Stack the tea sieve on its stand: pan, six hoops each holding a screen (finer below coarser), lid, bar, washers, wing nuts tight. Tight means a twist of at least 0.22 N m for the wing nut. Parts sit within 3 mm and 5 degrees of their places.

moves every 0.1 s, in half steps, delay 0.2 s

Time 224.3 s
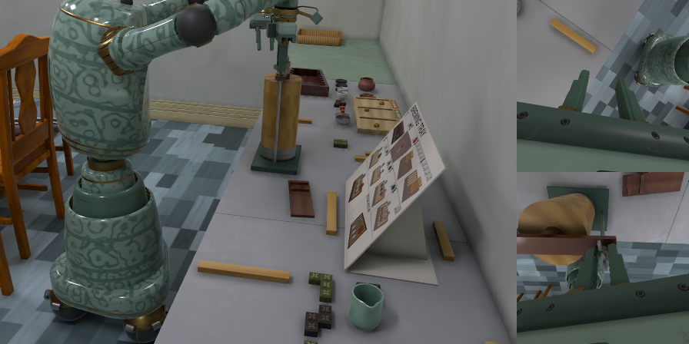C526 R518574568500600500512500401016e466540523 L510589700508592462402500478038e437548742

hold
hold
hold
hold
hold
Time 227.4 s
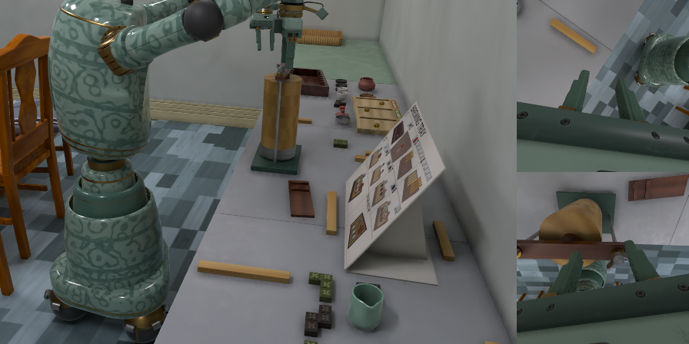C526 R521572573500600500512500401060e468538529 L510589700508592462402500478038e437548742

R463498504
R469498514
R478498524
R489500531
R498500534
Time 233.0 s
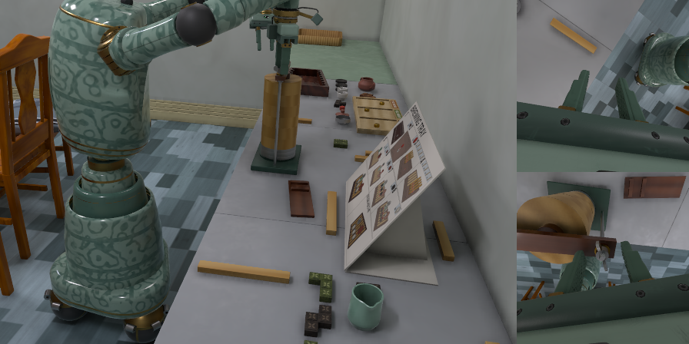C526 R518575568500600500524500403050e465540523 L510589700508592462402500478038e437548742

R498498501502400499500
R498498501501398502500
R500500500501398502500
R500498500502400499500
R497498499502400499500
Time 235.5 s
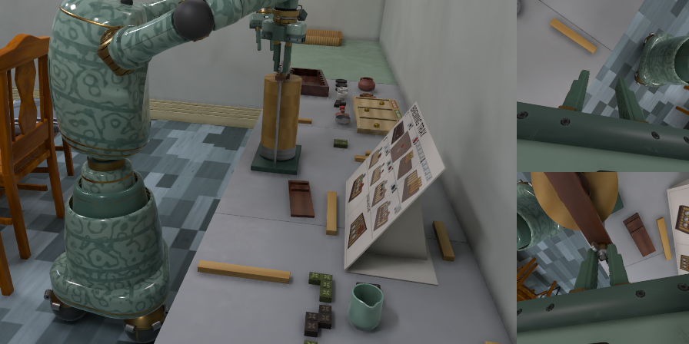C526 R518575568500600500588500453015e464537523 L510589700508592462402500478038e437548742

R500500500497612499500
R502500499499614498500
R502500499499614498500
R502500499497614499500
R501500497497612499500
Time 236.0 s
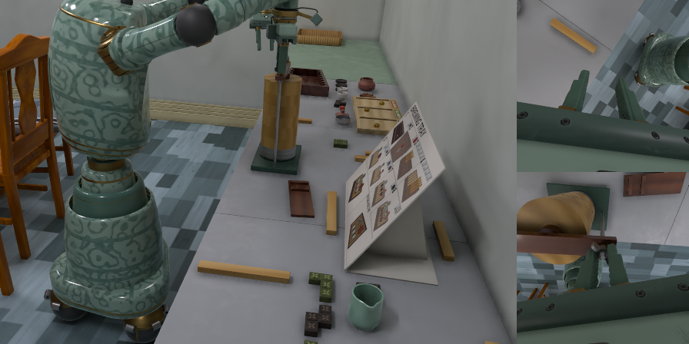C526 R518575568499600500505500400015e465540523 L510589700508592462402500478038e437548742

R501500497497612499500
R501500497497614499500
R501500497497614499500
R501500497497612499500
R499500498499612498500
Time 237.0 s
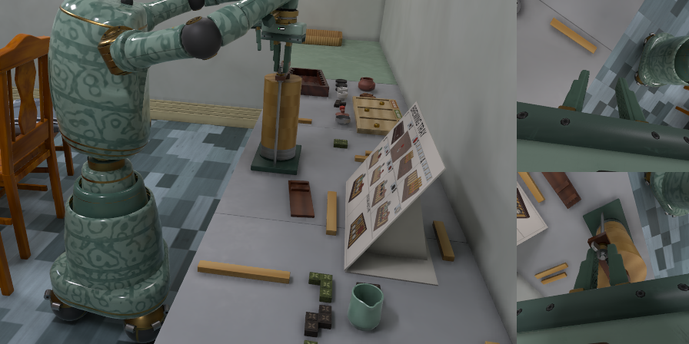C526 R518575568500600500410500543015e468547523 L510589700508592462402500478038e437548742

R499500498497606499534
R499500498498568501500
R497500499500520500500
R498498501502462499500
R498498501502418499500
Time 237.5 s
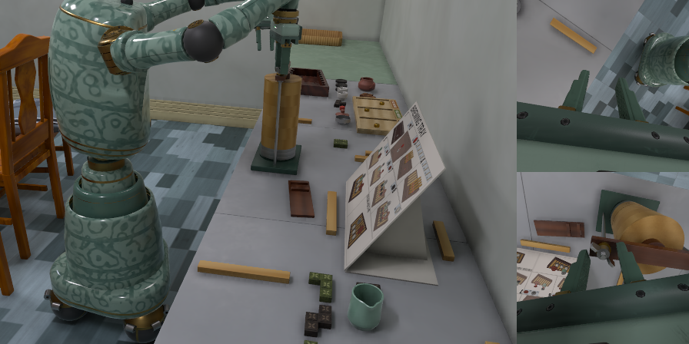C526 R518575568500600500478500597049e469549524 L510589700508592462402500478038e437548742

R498498501500398500500
R498498501500394500500
R500498500501394502500
R499498498501394502500
R497500499502396499500
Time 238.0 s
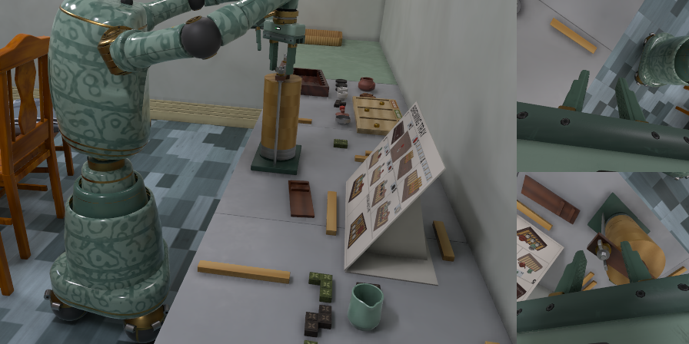C526 R518575568500600500422500563049e468547523 L510589700508592462402500478038e437548742

R498500501502396499500
R500498500502396499500
R500498500500396500500
R497498499500396500500
R497498499500394500500
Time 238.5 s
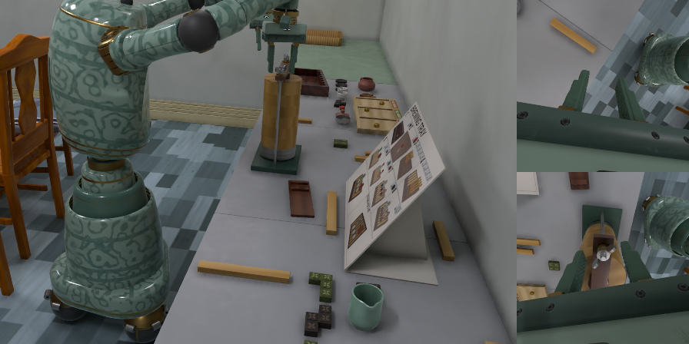C526 R518575568500600500404500473049e467543523 L510589700508592462402500478038e437548742

R498498501502394499500
R498498501503396501500
R500500500501396502500
R500500500500396500500
R498498501502394499500
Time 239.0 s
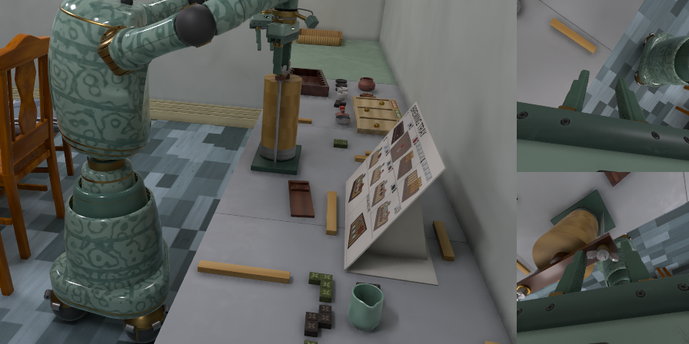C526 R518575568500600500467500406049e465540523 L510589700508592462402500478038e437548742

R497498499502402499500
R497498499500438500500
R497500499500476500500
R498498501
hold
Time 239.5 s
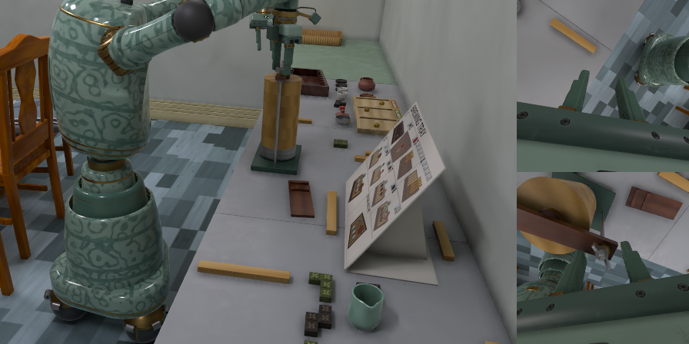C526 R518575568500600500548500412049e464537523 L510589700508592462402500478038e437548742

R500498500500502500460
R500500500500502500460
R498500501500504500468
R499500498500524500500
R499500498500546500500
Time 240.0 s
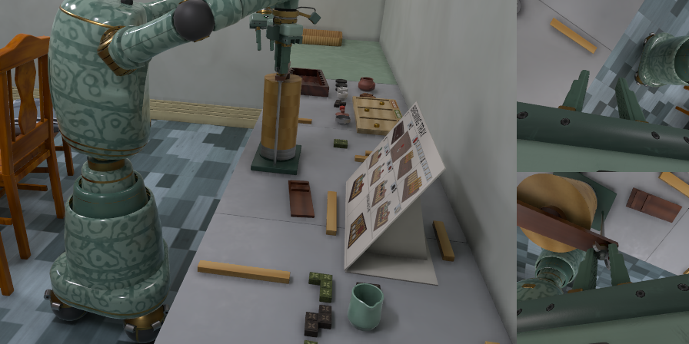C526 R518575568500600500549500413015e464537523 L510589700508592462402500478038e437548742

R499500498497556499500
R499500498497558499500
R499500498500562500500
R499500498500566500500
R499500498499568498500
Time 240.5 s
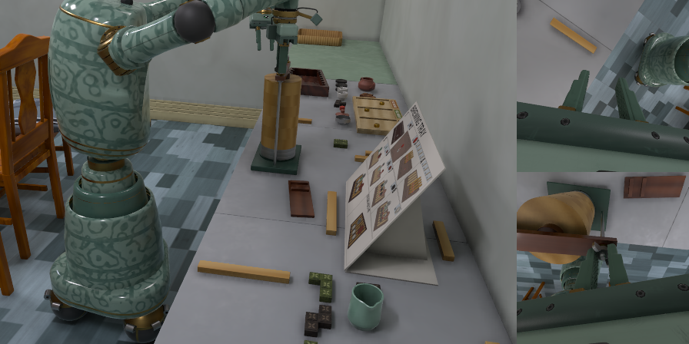C526 R518575568500600500513500401015e465538523 L510589700508592462402500478038e437548742

R499500498497568499500
R499500498498568501500
R499500498500570500500
R497500499500570500500
R497500499500566500500
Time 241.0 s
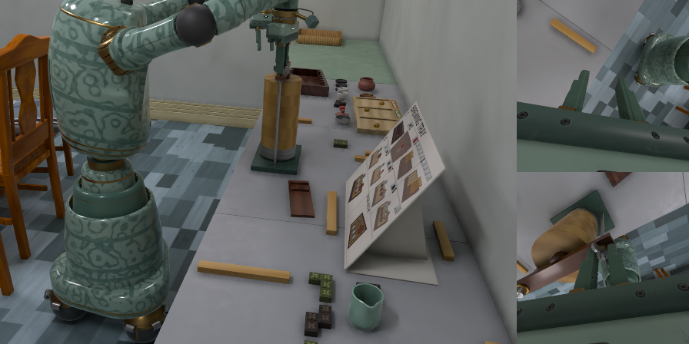C526 R518575568500600500455500411016e465540523 L510589700508592462402500478038e437548742

R500498500500484500500
hold
R498498501
hold
hold
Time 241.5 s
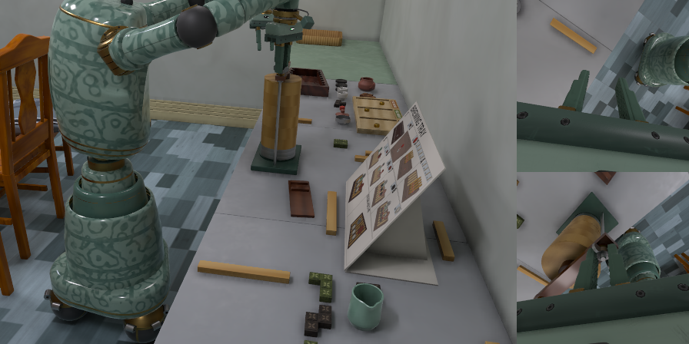C526 R518575568500600500439500421015e466541523 L510589700508592462402500478038e437548742

R498498501500518500500
R498498501500532500500
R498498501500526500500
R498500501500512500500
hold
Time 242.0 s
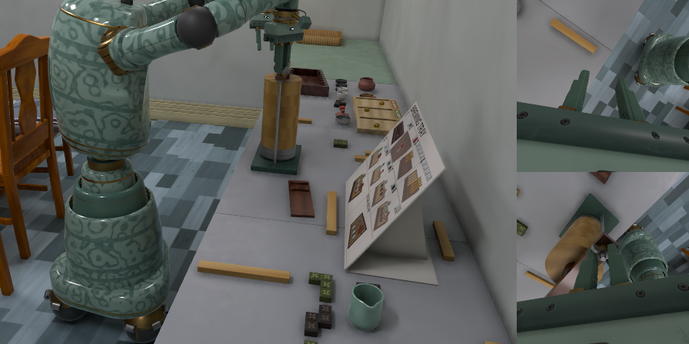C526 R518575568500600500429500429016e466541523 L510589700508592462402500478038e437548742

hold
R498500501500522500500
R498500501500538500500
R498500501500530500500
hold
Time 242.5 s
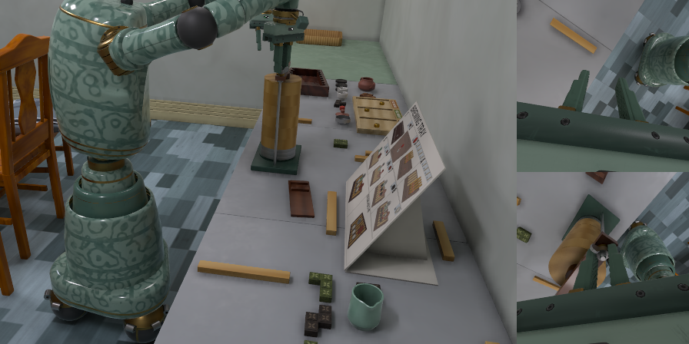C526 R518575568500600500422500437016e466542523 L510589700508592462402500478038e437548742

hold
R500500500500506500514
hold
hold
R497498499
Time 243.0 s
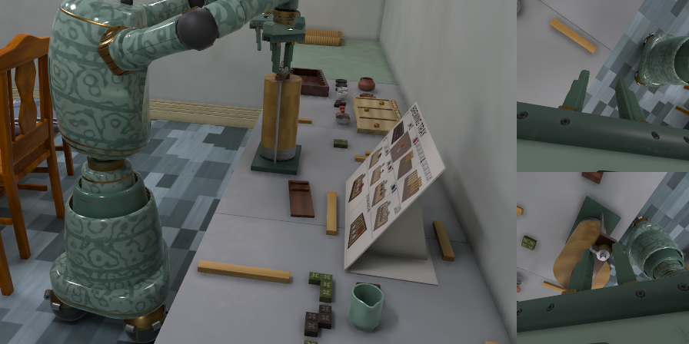C526 R518575568500600500418500443030e466542523 L510589700508592462402500478038e437548742

R497494499
R498476501
R498454501500500500530
R489428497
R477414495
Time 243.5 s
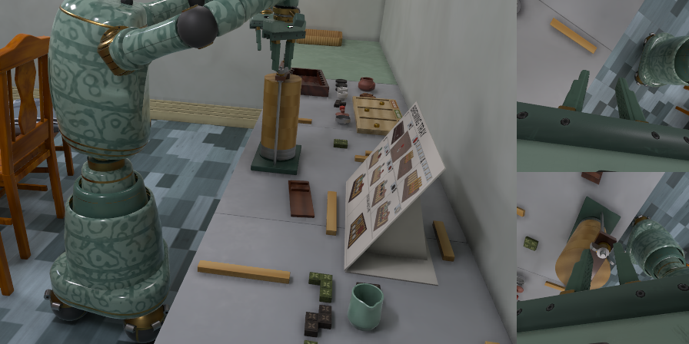C526 R518572568500600500417500445030e466541523 L510589700508592462402500478038e437548742

R469426495
R469450495
R482476495
R493492498500502500500
hold
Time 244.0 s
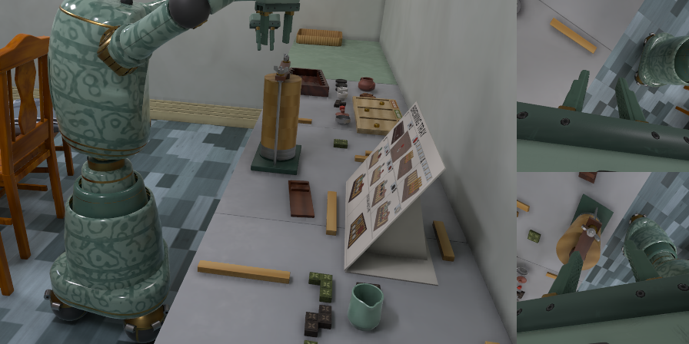C526 R512555567500600501417500444060e462531525 L510589700508592462402500478038e437548742

hold
R499500498
hold
hold
hold
hold
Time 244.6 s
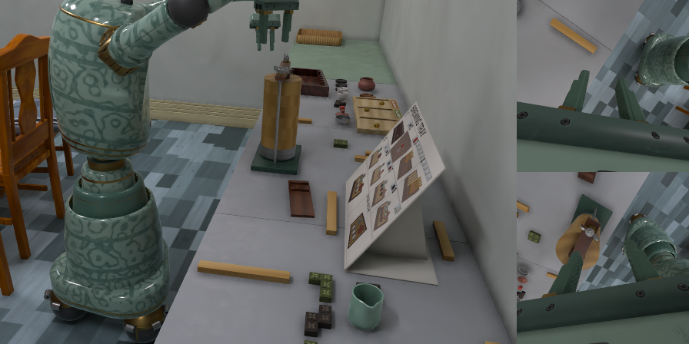C526 R512555567500600501416500445060e461530525 L510589700508592462402500478038e437548742

hold
hold
hold
hold
hold
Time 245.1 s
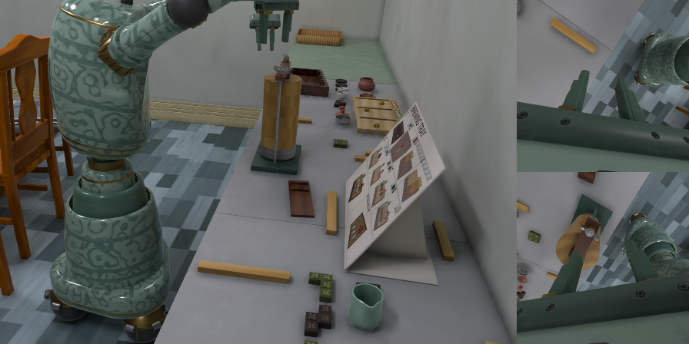C526 R512555567500600501416500445060e461530525 L510589700508592462402500478038e437548742

done
